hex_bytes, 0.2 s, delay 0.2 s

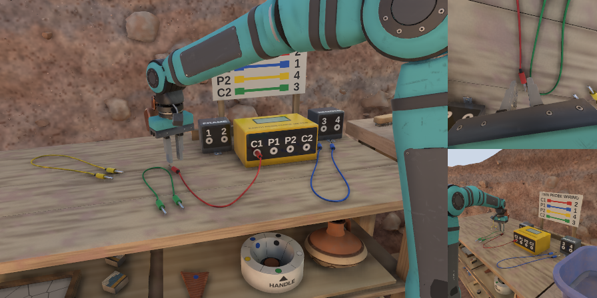R -152 306 773, -3 100 4, -82 0 -57, 21. Camera 355, -2 35 94, 100 5 0

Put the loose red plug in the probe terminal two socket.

8027F984C80680F7FFD01
